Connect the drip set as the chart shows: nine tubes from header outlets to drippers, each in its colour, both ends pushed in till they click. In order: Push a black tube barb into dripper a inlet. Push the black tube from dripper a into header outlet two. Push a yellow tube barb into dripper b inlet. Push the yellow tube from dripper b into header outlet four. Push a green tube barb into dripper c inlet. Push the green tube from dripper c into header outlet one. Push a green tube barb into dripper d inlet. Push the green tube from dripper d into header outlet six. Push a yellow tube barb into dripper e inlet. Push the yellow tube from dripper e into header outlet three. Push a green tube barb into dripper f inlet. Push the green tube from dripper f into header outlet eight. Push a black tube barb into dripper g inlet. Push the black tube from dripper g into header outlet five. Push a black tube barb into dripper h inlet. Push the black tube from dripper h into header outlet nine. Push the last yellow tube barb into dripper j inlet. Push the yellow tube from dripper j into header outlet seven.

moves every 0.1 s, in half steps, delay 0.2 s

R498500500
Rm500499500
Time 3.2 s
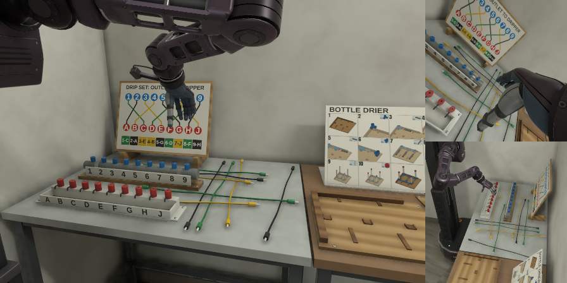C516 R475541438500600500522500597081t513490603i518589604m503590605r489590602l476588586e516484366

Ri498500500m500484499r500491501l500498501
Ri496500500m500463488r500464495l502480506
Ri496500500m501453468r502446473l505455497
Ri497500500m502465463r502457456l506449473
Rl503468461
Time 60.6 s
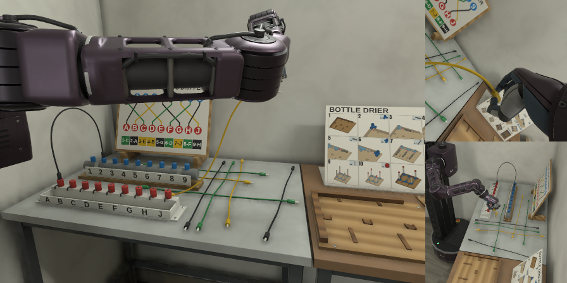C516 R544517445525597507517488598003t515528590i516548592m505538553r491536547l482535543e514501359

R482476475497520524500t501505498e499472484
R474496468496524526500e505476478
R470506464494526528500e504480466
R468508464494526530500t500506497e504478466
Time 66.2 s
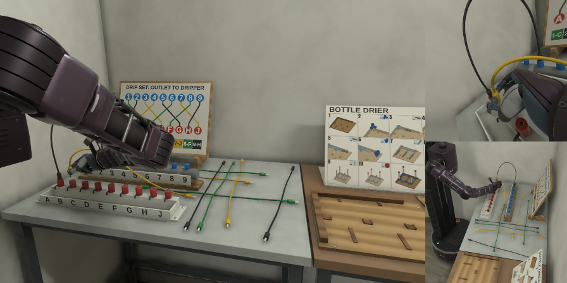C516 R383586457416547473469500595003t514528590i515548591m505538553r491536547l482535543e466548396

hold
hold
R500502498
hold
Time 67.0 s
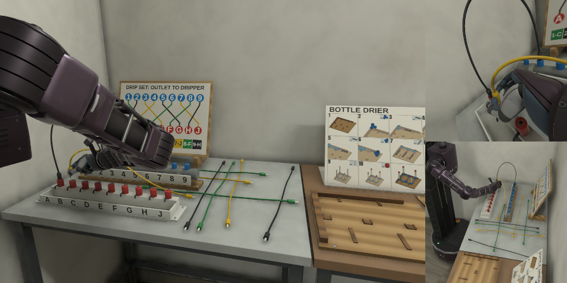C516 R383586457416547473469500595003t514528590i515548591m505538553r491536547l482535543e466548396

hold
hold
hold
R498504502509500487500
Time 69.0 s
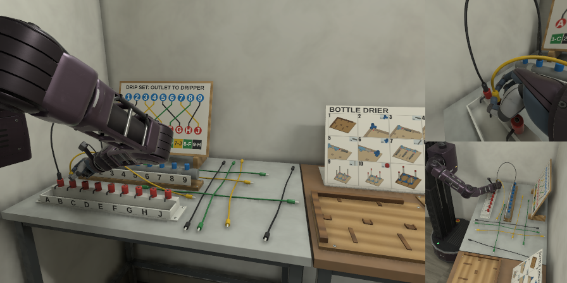C516 R383591458423559477469497595003t516528590i517548591m505538553r491536547l482535543e466546398

hold
R502506496t502518490i503483488
R502508492t502519489i504482487
R502510492
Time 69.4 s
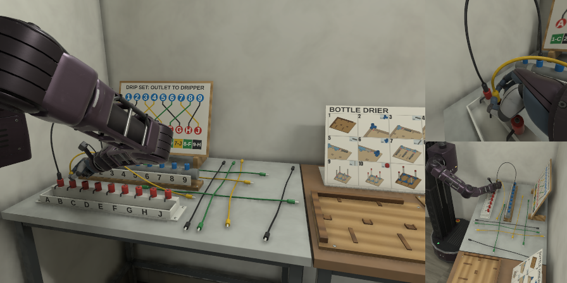C516 R383591458423559477469496595002t516528590i516548591m505538553r491536547l482535543e466546398

R502512494t502519489i504481486
R504514496
R504516496
R504518496t502517491
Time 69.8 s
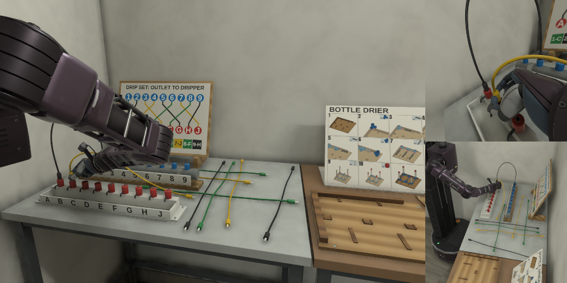C516 R383591457422559477469496595001t516530589i516548591m505538553r491536547l482535543e466547397

R502518498
R502518500
hold
R504510500
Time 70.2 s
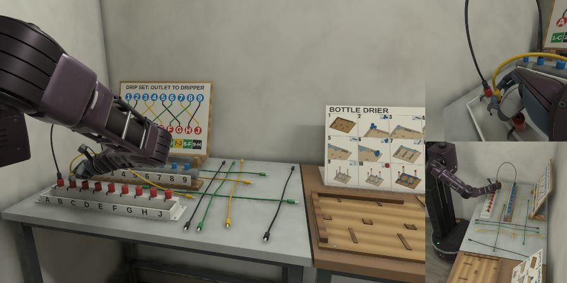C516 R383593457423559477469496595001t516530588i516548591m505538553r491536547l482535543e465548397

hold
hold
hold
hold
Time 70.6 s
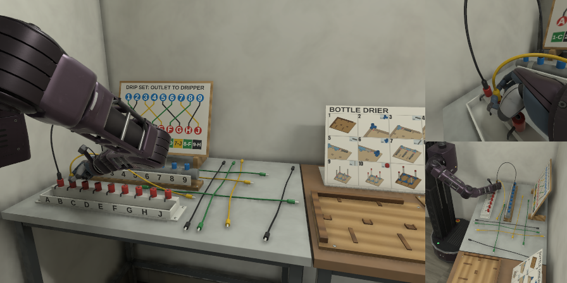C516 R383593457422559477469496595001t516530588i516548591m505538553r491536547l482535543e464548397

hold
R500504498
R498498496
R498496496t500516492i504481485
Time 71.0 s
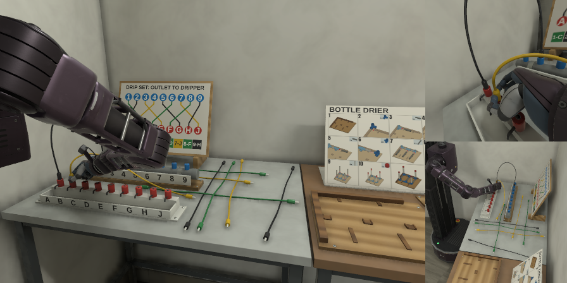C516 R383593457423559477469496595001t516530588i516548591m505538553r491536547l482535543e464548397

hold
Rt501515494i504482487
R500500496t501512495i503485489
Rt501510497i503487492
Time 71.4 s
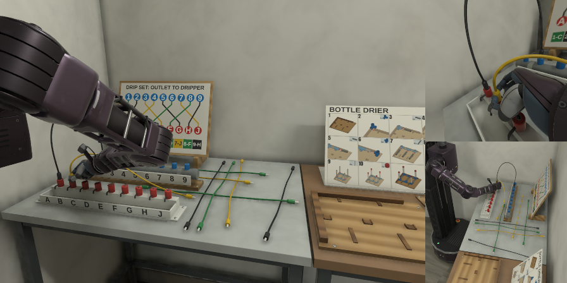C516 R383592457423559477469497595001t515530589i516548591m505538553r491536547l482535543e465547397

Rt501503499i501495498
Rt500499500i500501500
Rt500497500i500503500
Rt500495500i500504499
Rt499493500i499506499m500499504r500499504l500500502
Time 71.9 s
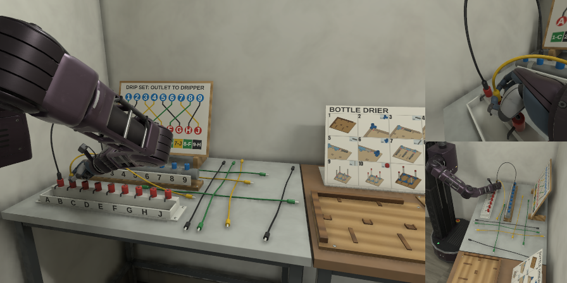C516 R383592457423559477469497595005t515528589i515552592m505538553r491536547l482535543e465547397

Rt500496501i499506500m500500505r500499503l500499503
Ri499503501m500500505r500498506l501498505
Rt500500501m500500505r500500503l500499504
Ri500499500m500499504r500500503
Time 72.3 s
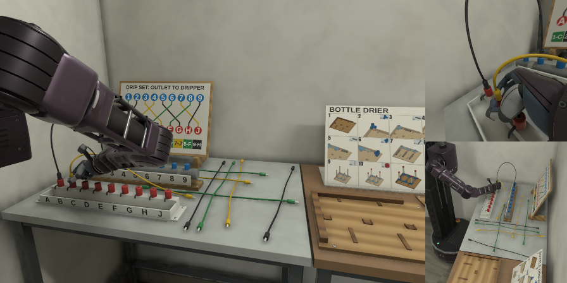C516 R383593457423559477469497595012t515523590i514557591m505538557r491535551l482534546e465547397

Rm500499503r500500502
Rl500500501
Rm500500501
Rr500500501l501500501
hold
Re496512492
R498498500e493524484
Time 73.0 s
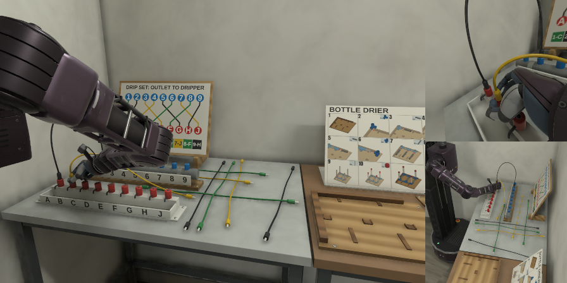C516 R383593457423559477469497595011t514523590i514556591m505537562r491534555l482533549e465547397

R500496500e495524482
R516484497
R534470494
R547464483
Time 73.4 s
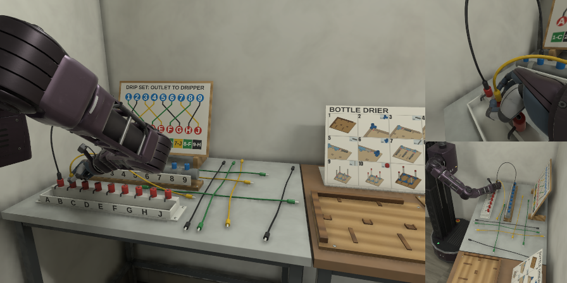C516 R384591457423559477469497595011t514523590i514556591m505537562r491534555l482533550e466550394

R552464471500502496500
R558468468499504490500
R563476474499508482500
R567488484496512474500e560426498
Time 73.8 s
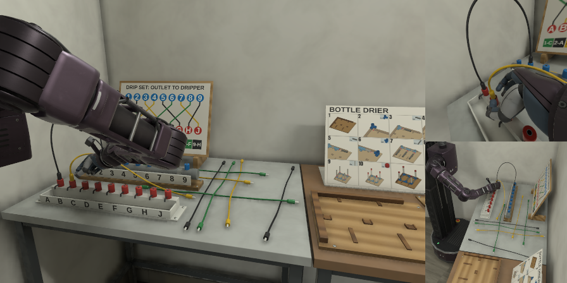C516 R395584452424562478471498596011t514523590i514556591m505537562r491534555l482533550e479543392

R570496494496514468500
R572500500496514466500
R574500501498516464500
R574502501498516464500
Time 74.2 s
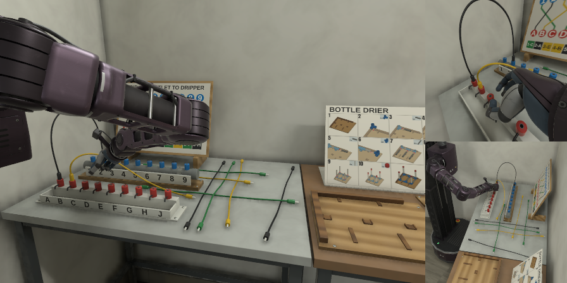C516 R408583450435574483479504598011t514523590i514556591m505537562r491534555l482533550e490530391

R574502503498516464500
R572502504496516464500
R570502502496516462500
R572504502498516462500
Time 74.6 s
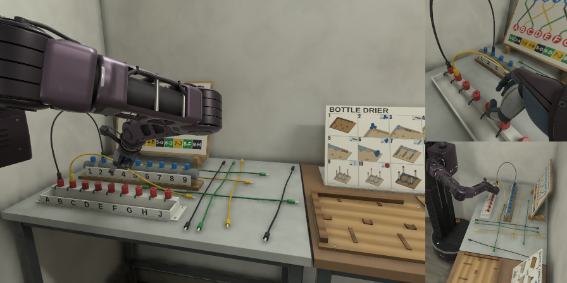C516 R425584451454588488492509599011t514523590i514556591m505537562r491534555l482533550e495525388

R572504502498516464500e510472499
R570504502498516464500
R572504504498516462500
R572504504496516462500
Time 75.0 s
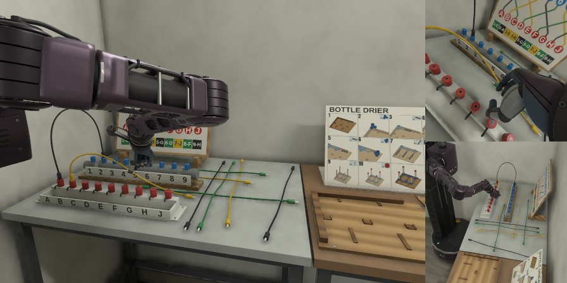C516 R441585452476597491507511599011t514523590i514556591m505537562r491534555l482533550e497520387

R572504504496518464500
R570504504498518464500e495474512
R570504502498516462500e493472514
R572504504498516462500
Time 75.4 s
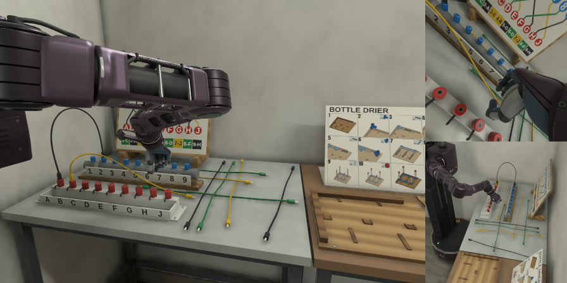C516 R458586452500599490522510597011t514523590i514556591m505537562r491534555l482533550e497517388

R570506504498516464500
R566514502498514466500
R556526503496512470500
R538542502497510478500
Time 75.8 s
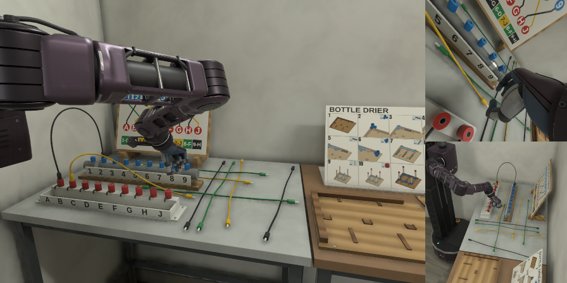C516 R476588453527595486536503593011t514523590i514556591m505537562r491534555l482533550e496515390

R522552501499506486500e481530511
R510542499
R502524500
R498512500
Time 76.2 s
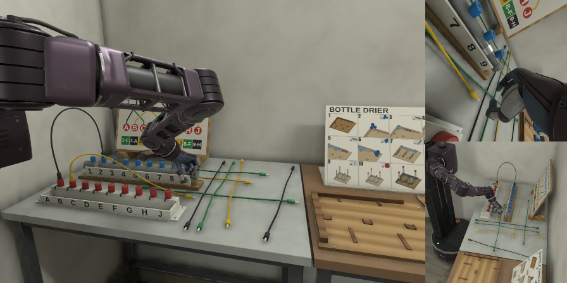C516 R482597453537592483540500591011t514523590i514556591m505537562r491534555l482533550e492520393

R496508498
hold
hold
hold
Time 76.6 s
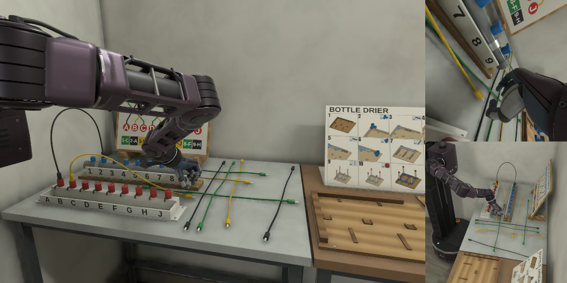C516 R482599453537592484540500592011t514523590i514556591m505537562r491534555l482533550e492522393

hold
hold
R496498500
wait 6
R492524502500502500500
R486548505
R486548503
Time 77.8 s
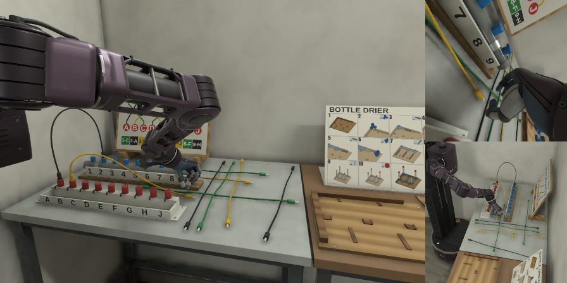C516 R482601453537592483541500591011t514523590i514556591m505537562r491534555l482533550e491523393

R492532500
R498518498
R498510498
hold
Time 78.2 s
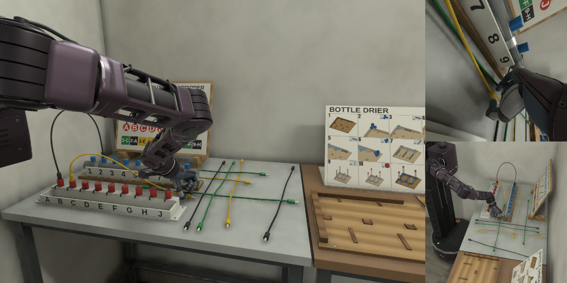C516 R481609454536592483541500591011t514523590i514556591m505537562r491534555l482533550e487529394

hold
R498500500
hold
Rt500505500i500495500
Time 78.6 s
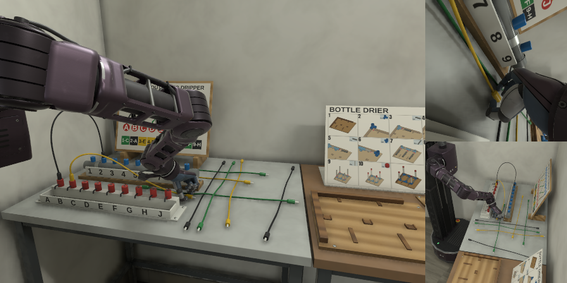C516 R481609454536592483541500591011t514523590i514556591m505537562r491534555l482533550e487529394

hold
Ri501495500
Ri501495500
Ri501495500
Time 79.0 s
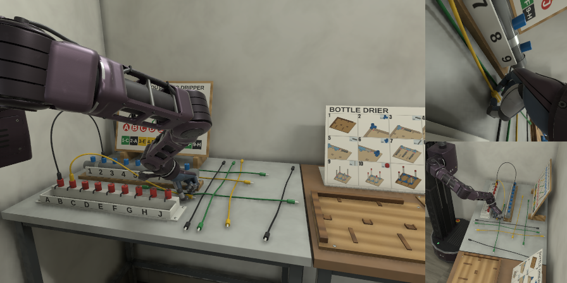C516 R481609454536592483541500591006t514527591i515553592m505537562r491534555l482533550e487529394

Rt500501500i501495500
Rt500498499i500499499
Rt501504498i501493497m500500499r500500499l500500499
Rt501510495i502489494m500500497r500500498l500500498
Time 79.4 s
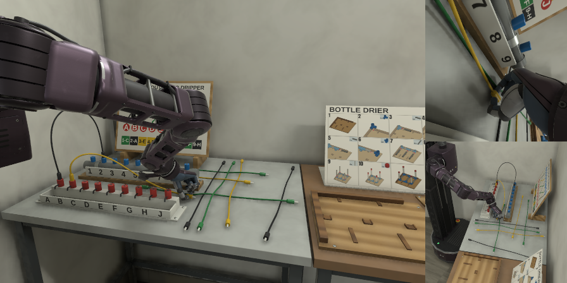C516 R481609454537592484541500591004t514527591i515551592m505537562r491534555l482533550e487529394

Rt502513493i503486492
Rt501512494m500500497r500500498l501500498
Rt501512494m500500497r500500498l501500498
Rr500500498
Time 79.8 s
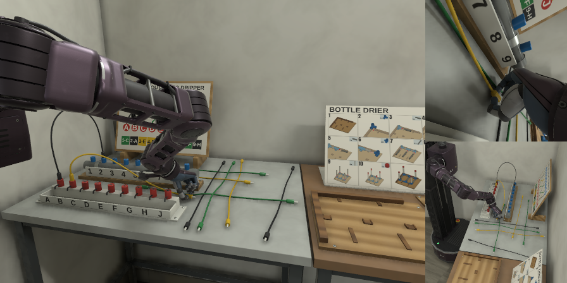C516 R481609454536592484541500591002t515528590i515549591m506537559r491534553l482533548e487529394

Rt501512494m500500497r500500498l500500498
Rr500500498l500500498
R496498498
R494482500500498502500m500500498r500501498l500500498e506482502
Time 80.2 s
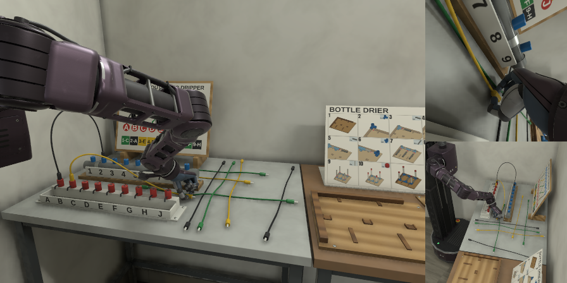C516 R481609454536592483541500591002t515529590i515549591m506537555r492534550l482533545e487529394

R490462505498496506500
R483442511497492514500t501509496i502490495m500501498r500501498l500501499
R475432516495488522500t500505498i501493497r500501498l500501499
R467424520496484528500t500506498
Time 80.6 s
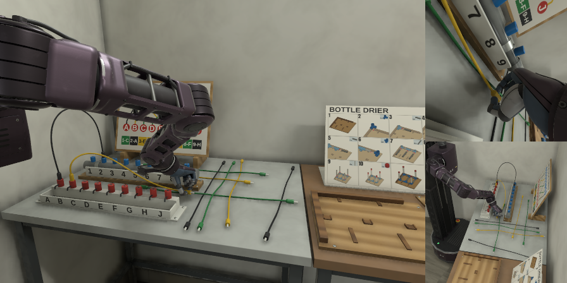C516 R478601456531594484537504593002t515528590i515549592m506537553r492535548l482534543e490524394

R463420522494482534500r500501499l500501499e522444495
R461420524494482534500t501508496i502492495l500501500
R459420525494482534500t501509496i502490495
R459420525494482536500t501510495i502489494
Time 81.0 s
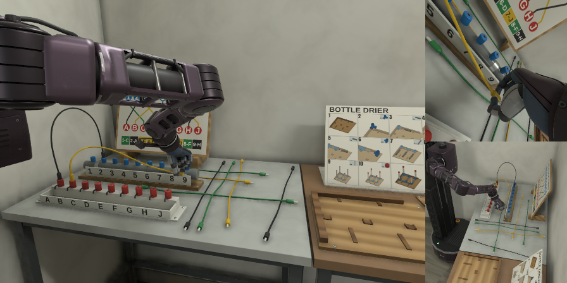C516 R471587460513598483525514596002t515528590i515549592m506538553r492536547l482535542e494514392

R461420524492480537500t501512494i502488493
R461420524492480535500t502513493i503487492
R460420527494480534500t501511494i502489493
R460422527494482534500t501510495i502490494
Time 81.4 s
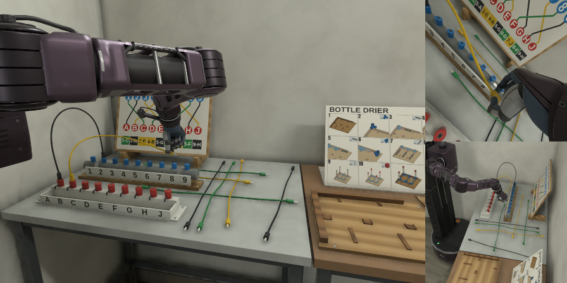C516 R462568465488597477504523597002t515528590i515548592m506538553r492536547l482535543e495508392

R461428522494482534500t501508496i501491495
R475454514497488522500t502505498i498494497
R488482505t502506498
hold
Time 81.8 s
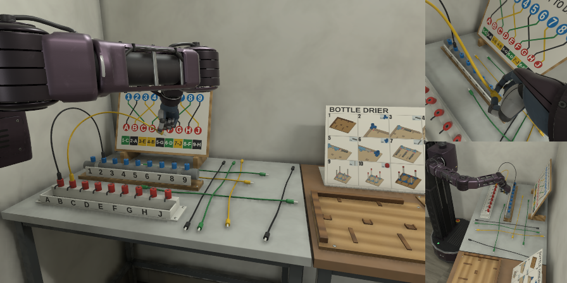C516 R455556469473592473489525596002t515528590i516548592m506538553r492536547l482535543e492507395

hold
hold
hold
R498502498
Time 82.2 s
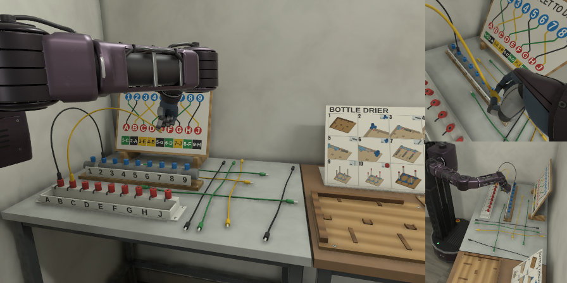C516 R455556469473592473490525596003t515528590i516548592m506538553r492536547l482535543e492507395

hold
hold
hold
hold
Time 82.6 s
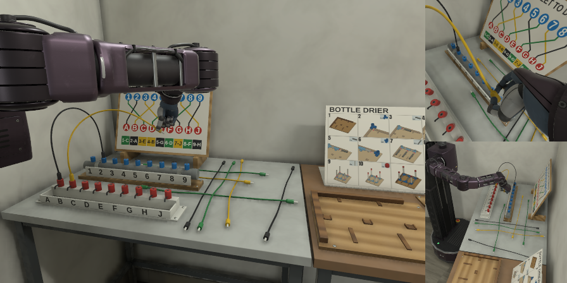C516 R455557469473592473490525596003t515528590i516548592m506538553r492536547l482535543e492507395

R498500496 B501500501
R498500494498502500500 B502499502
R498500492 B504498504
R497498488500502500500 B505498505
R497498486 B506498506
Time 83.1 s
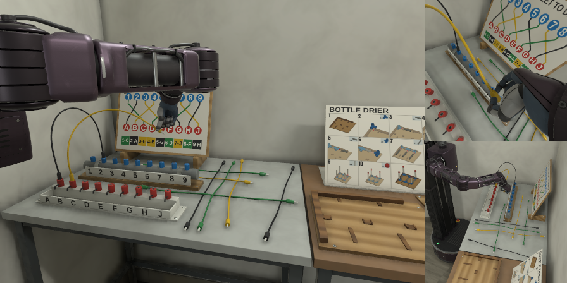C516 R455557469472592472490526596003t515528590i516548592m506538553r492536547l482535543e493507396

R497498484500502500500e513488487 B507497507
R495498480500504500500e513488487 B509496509
R497498478 B510496510
R499500476500504500500 B511496510
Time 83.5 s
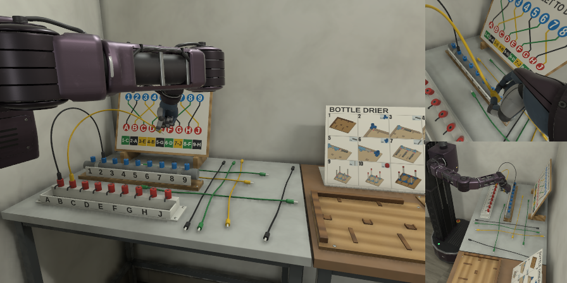C516 R455557469472592472490526596003t515528590i516548592m506538553r492536547l482535543e497505397

R496500474500504500500 B512495511
R496498472500506500500 B513495513
R496500470500506500500 B513495514
R496500468498506500500 B514494514
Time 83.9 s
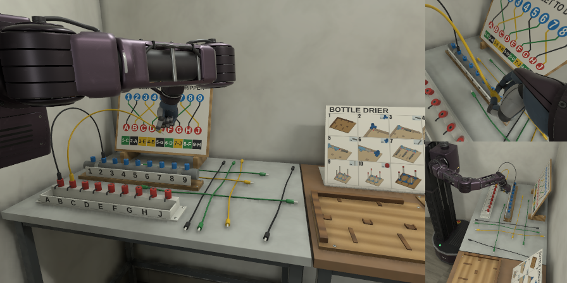C516 R455557469472592473490525596003t515528590i516548592m506538553r492536547l482535543e503505400

R496498466498506498500 B515494514
R496498466 B516494515
R496500466500506500500 B516494516
R494500466500506500500 B516493516
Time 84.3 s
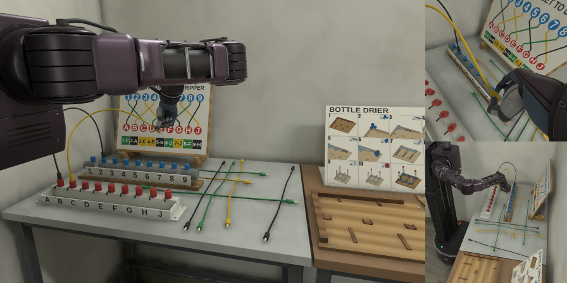C516 R455557469473592472490526596003t515528590i516548592m506538553r492536547l482535543e510504405

R498498464500506500500 B516493516
R498498462500506500500 B516493516
R496500464500506500500e515490481 B516494516
R494500464500506500500 B516494516
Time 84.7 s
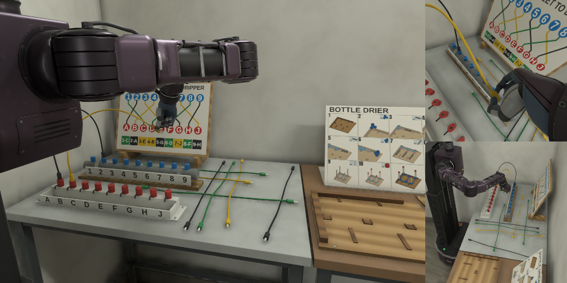C516 R455557469473592473490526596003t515528590i516548592m506538553r492536547l482535543e516503410

R494498466498506500500 B516494516
R498498466498506500500 B516494515
R498500466500506500500 B515494515
R496500468500506500500 B515494514
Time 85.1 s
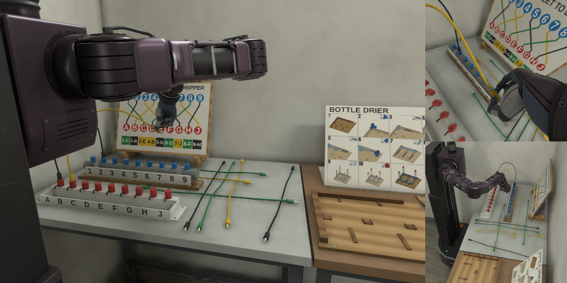C516 R454557469473592472490526596003t515528590i516548592m506538553r492536547l482535543e522502417

R496500470 B514494513
R496498470500504500500 B513495513
R496500472500504500500 B512495512
R494498474500504500500 B511495511
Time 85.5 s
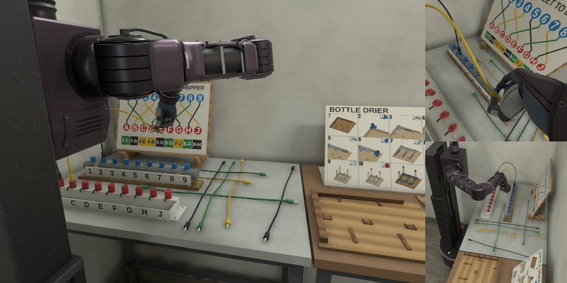C516 R454557469473592472489526596003t515528590i516548592m506538553r492536547l482535543e526502423

R497500476500504500500 B510496510
R499500480498504500500 B509497509
R497498482 B509497508
R495498484500502498500 B507497507
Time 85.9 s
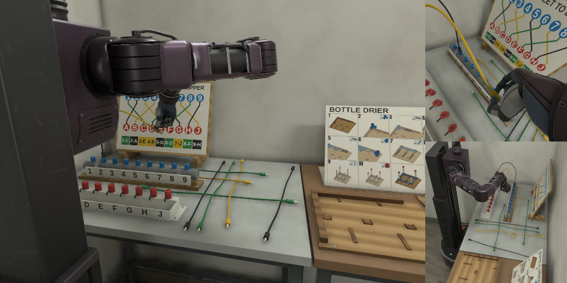C516 R454557469472592472489526596003t515528590i516548592m506538553r492536547l482535543e529502428

R497500486 B505497506
R497500488500502500500 B504498504
R498498492 B503499503
hold
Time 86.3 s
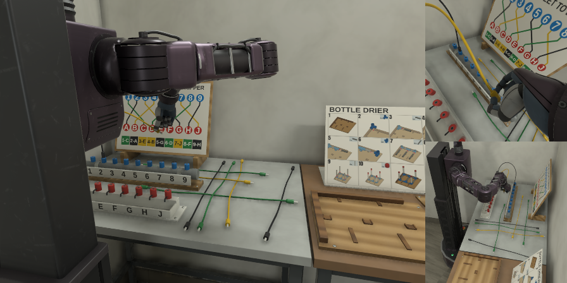C516 R454557469473592472489526596003t515528590i516548592m506538553r492536547l482535543e530502431

R496500498
hold
hold
hold
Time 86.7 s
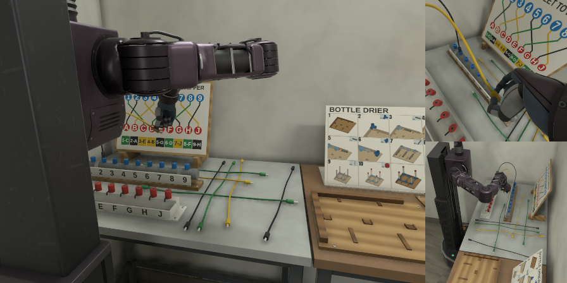C516 R453557469473592472489526596003t515528590i516548592m506538553r492536547l482535543e530502431

hold
hold
R498498498e502502498
Re500504498
Re500510498
